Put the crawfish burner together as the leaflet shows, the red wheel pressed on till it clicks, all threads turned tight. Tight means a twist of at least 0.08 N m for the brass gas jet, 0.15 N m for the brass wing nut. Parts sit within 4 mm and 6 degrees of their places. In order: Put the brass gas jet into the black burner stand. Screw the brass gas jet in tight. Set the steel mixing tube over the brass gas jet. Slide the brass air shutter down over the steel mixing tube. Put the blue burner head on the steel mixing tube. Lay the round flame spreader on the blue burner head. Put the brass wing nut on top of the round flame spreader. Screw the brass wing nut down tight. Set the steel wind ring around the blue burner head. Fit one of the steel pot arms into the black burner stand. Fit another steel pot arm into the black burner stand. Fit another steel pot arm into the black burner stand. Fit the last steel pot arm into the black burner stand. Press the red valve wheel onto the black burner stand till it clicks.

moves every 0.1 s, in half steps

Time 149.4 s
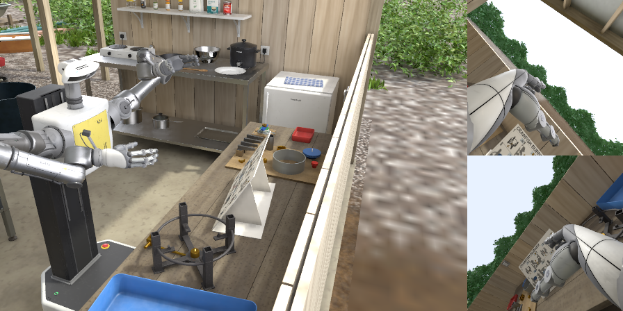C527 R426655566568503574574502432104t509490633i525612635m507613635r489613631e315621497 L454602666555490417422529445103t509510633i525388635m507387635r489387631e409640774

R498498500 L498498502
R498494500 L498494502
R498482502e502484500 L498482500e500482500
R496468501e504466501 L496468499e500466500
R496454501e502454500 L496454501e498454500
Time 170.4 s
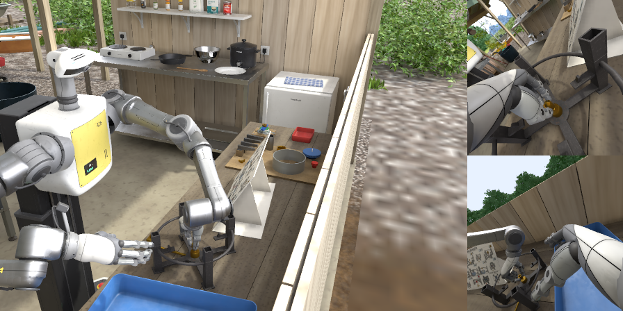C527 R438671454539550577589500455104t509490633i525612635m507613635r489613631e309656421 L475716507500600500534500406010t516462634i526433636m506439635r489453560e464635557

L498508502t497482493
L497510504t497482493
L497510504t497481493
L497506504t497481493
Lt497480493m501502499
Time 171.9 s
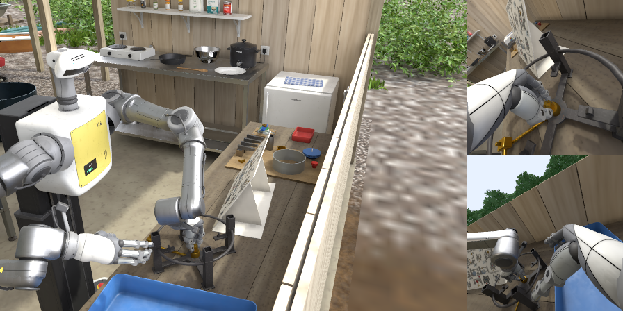C527 R438671454539550577589500455104t509490633i525612635m507613635r489613631e310657421 L475719507500600500448500414010t516463634i525434635m507439635r489453560e465629559

L502500502500606500500t497480493
L502500500500606500500t497480493
L502500500500606500500t497480493
L500500498498606500500t497480493
L500500498498606500500t497480493
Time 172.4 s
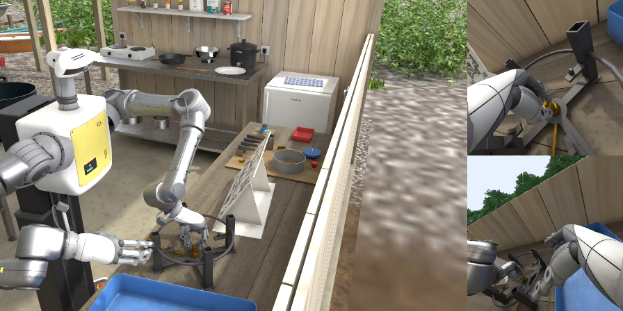C527 R438671454539550577589500455104t509490633i525612635m507613635r489613631e310657421 L476719508500600500400500494011t516463634i525434635m507438634r489453560e471616569

L500500498500606500500t497480493
L498500498500606500500t496480493
L498500498500608500500t496480493
L496500497498608502500t496480493e515476557
L494500497498598502500t496480493i498514495
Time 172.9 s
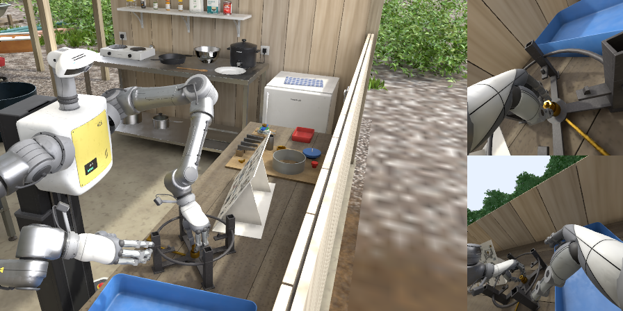C527 R438671454539550577589500455104t509490633i525612635m507613635r489613631e310657421 L477719507501600500438500579011t516464634i525435635m507439634r489453560e476608586

L494500497498580502500t496480493
L492500497498552502500t496480493
L492500497498524500500t496480493
Lt496480493
L492500499500500502500t496479492m500501500
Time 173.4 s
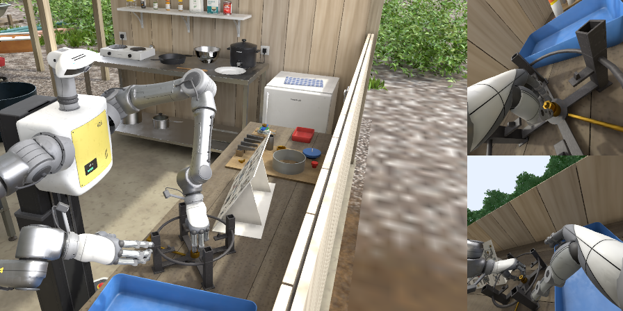C527 R438671454539550577589500455104t509490633i525612635m507613635r489613631e309657422 L477719507501600500466501594011t516464634i525435635m507439634r489453560e475602586

Lt496479492
Lt496479492
Lt496479492
Lt498489497i499507498
L492500499500498502500t500500501i500501500m501500500
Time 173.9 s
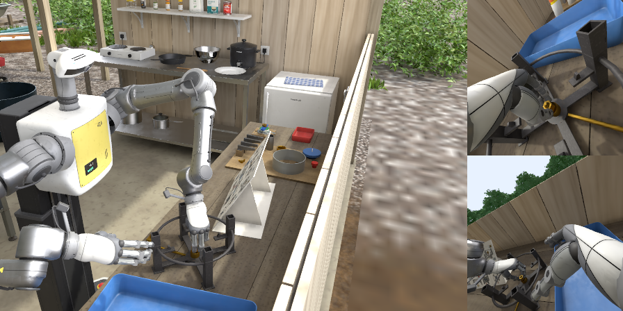C527 R438671454539550577589500455104t509490633i525612635m507613635r489613631e309657421 L477719507501600500466500594011t516465634i526435635m507439634r489453560e474602585

L492500499500496502500t500501500i500499500m500499500
L492500501500494500500
L492500501500482500500t500500499i500499500m500498500
L493500503500462502500i500498500
L495498503498438502500t500503499i500495500m500495500
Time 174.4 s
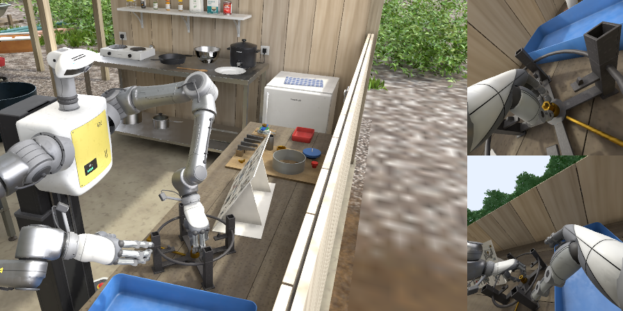C527 R438671454539550577589500455104t509490633i525612635m507613635r489613631e309657421 L476719507500600500447500585017t516468634i526433635m507435635r489453560e476605588

L496498501500416500500t499505499i500494500m500490500r500502505e504540476
L496498501500400498500t499505500m499490500r500503507
L496498501500394498500t500502500m500494500r500503507
L498500502500394498500m500499500r500501506e476532427
L500500502500394500500t500499500m500502500
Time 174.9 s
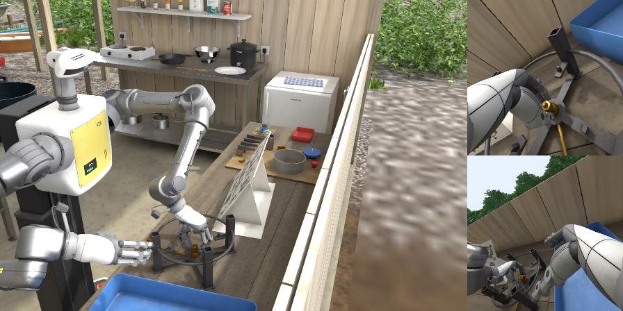C527 R438671454539550577589500455104t509490633i525612635m507613635r489613631e309657421 L476719507500600499401500512029t515472634i526428635m507426635r489457569e474614577

L498498502500394500500r500500503
L497498504502394500500
L498498502502394500500
L498498502502394500500
L496498501500396500500
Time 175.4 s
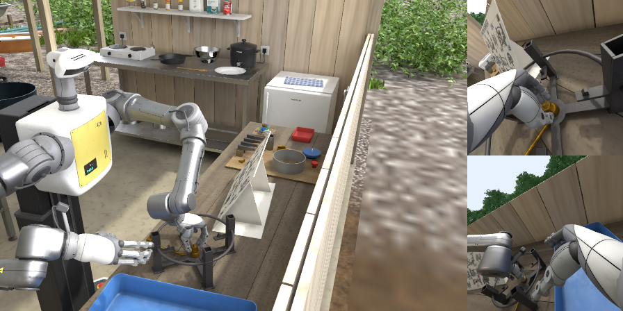C527 R438671454539550577589500455104t509490633i525612635m507613635r489613631e310656421 L476719507500600500434499425028t515472634i526428635m507427635r489457571e469627563

L497500504500396500500
L500500502500398500500
L500498502500398500500
L497498504500408500500
L497500504500424500500
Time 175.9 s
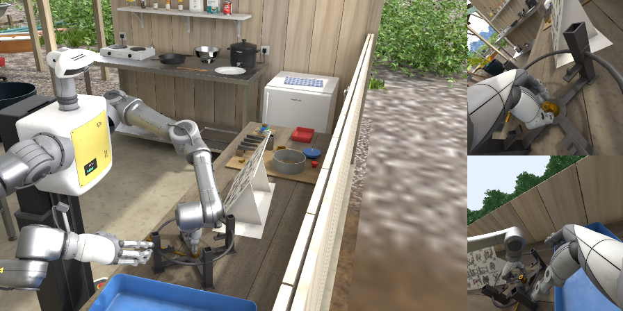C527 R438671454539550577589500455104t509490633i525612635m507613635r489613631e309656421 L476719507500600500519500402028t515472634i526428635m507427635r489457571e465641559

L499500504500450500500
L499498504500478500500
hold
hold
Lt500499500i500501500m500501500
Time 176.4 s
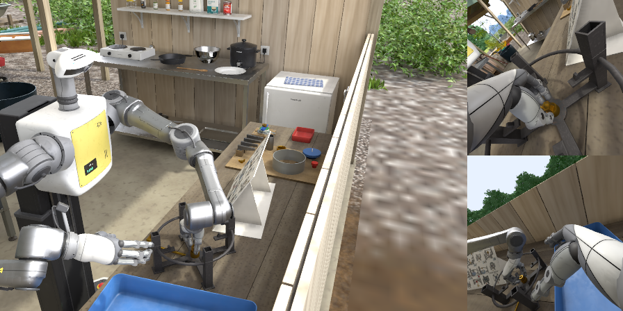C527 R438671454539550577589500455104t509490633i525612635m507613635r489613631e309657421 L476719507500600500534500406028t515472634i526428635m507427635r489457571e465644559

L500498502500502500500t501496500i500505500m500504500
L500498502500504500500
Lt501496500i500505500m500504500
L497498504498504500500t500497500i500505500m500504500
L497498504500504500500t500497500i500505500m500504500
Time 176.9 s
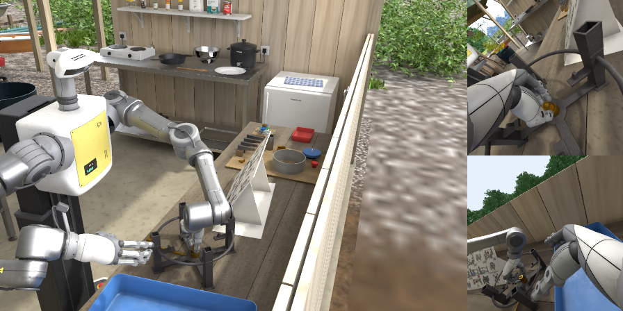C527 R438671454539550577589500455104t509490633i525612635m507613635r489613631e309656421 L476719507500600500531500405017t516467634i526434636m507433635r489457571e465644559

L497498504500506500500t500497500i500501500m500504500
L498498502500510500500t500501500i500499499m500504500
L498498502500526500500t500499500i500502499m501500500
L498500502500548500500t501492498i499507498m500503498r500500499
L498498502498572498500t501484496i498510498m500506497r500500497
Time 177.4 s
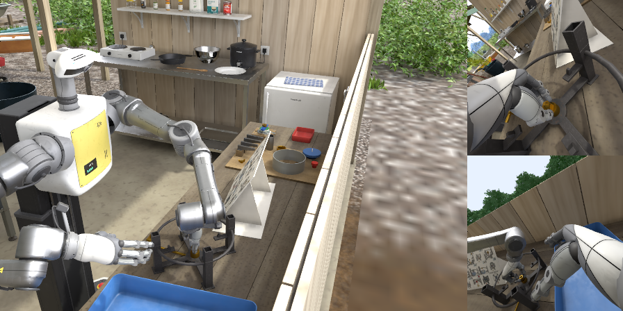C527 R438671454539550577589500455104t509490633i525612635m507613635r489613631e309657421 L476719507500600500512500401015t516466634i526434635m507435635r489457571e465641559

L499498504498592498500t502479493i497513496m499510496
L499498504500602500500t502481493m499509496r500500497
L498498502500604500500t502480493i498513496m499509496r500500497
L498498502500602500500t501480493r500500497
L498498502500602500500t501481493r500500497
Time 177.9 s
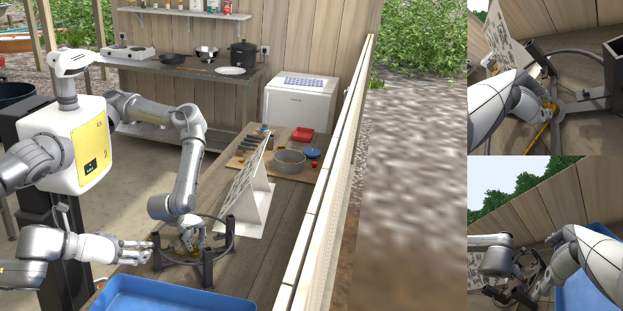C527 R438671454539550577589500455104t509490633i525612635m507613635r489613631e310657421 L476719507500600500423500436012t516464634i526435636m506437634r489457566e468627563

L498498502500602500500t501481493i497514495r500499497
L498498502500602500500t501480493m500507497r500499497
L498498502500602500500t501481493r500499497
L498498502500602500500t501480493
L498498502500600500500t501480493r500499498
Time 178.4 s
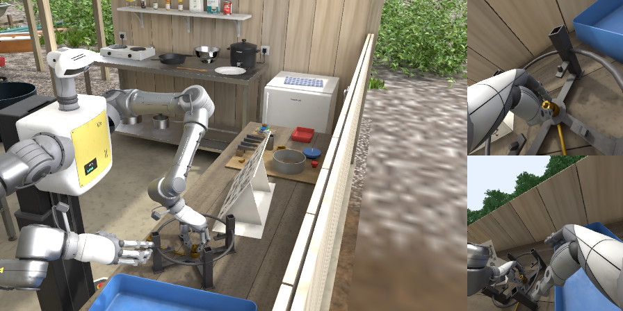C527 R438671454539550577589500455104t509490633i525612635m507613635r489613631e310657421 L476719507501600500404500526012t516464634i526435636m506437634r489455561e474615575

L498498502498600500500t501480493i498514495
L498498502498602502500t500480493r500498499
L498498502500600502500t500480493e508470546
L496498501500584500500t500480493
L496498501498564500500t500481493
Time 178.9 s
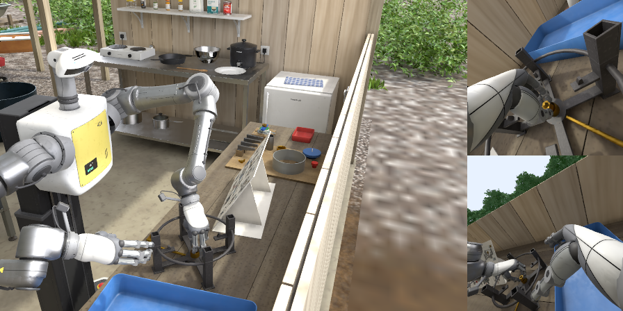C527 R438671454539550577589500455104t509490633i525612635m507613635r489613631e309657422 L476719507501600500456500590012t516464634i526435636m506437634r489453560e477607589

L496496501498536502500t500481493
Lt500480493
Lt500480493
Lt500480493
Lt500485495i498510496m500505498
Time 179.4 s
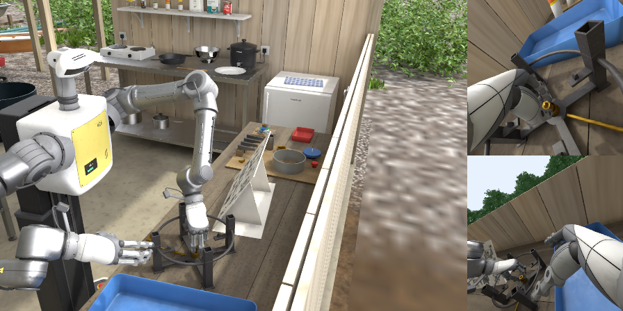C527 R438671454539550577589500455104t509490633i525612635m507613635r489613631e309657422 L476719507500600499466501594012t516464634i526435636m506437634r489453560e476604588

Lt500495499i499504499m500502500
L496498501500496500500t500501500i500499500m500499500
L496498501500492500500
L496498501500488500500i500499500
L496498501502472500500t500501500i500499500m500499500
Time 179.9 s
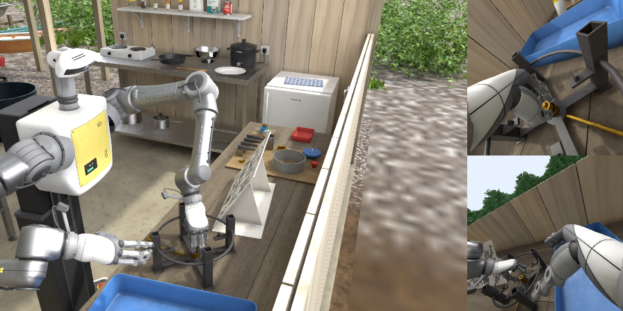C527 R438671454539550577589500455104t509490633i525612635m507613635r489613631e309657422 L476719507501600500461501592016t516466634i527433636m506435635r489453560e477605589

L498498502502452502500t500503500i500497500m500497500
L498500502500424500500t499506500i500493500m500493500r500501503e506538487
L500500502500404500500i499495500m501492500r500503506
L498498500500394498500t500503500m501495500r500503507
L498498502500392498500r500502507
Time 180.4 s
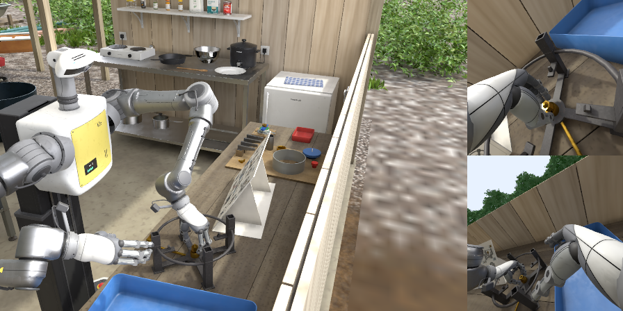C527 R438671454539550577589500455104t509490633i525612635m507613635r489613631e309657421 L476719507499600500408499539028t515472634i526427636m507427635r489456567e477614584

L500498502500394498500t500499500i500500499r500501505e473530422
L500498502500394498500
L498496502500394498500r500500502
L497498504502392498500
L497498504502392500500
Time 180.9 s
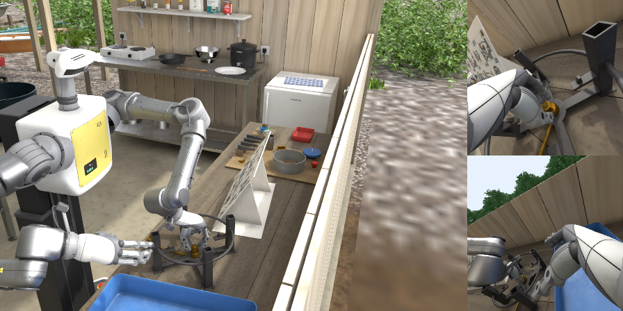C527 R438671454539550577589500455104t509490633i525612635m507613635r489613631e310656421 L476719507500600499415500447028t515471634i526427635m507427635r489457571e471623567

L498498502502394500500
L498498502500394500500
L498498502500396500500
L499500504500398500500
L497500504500400500500
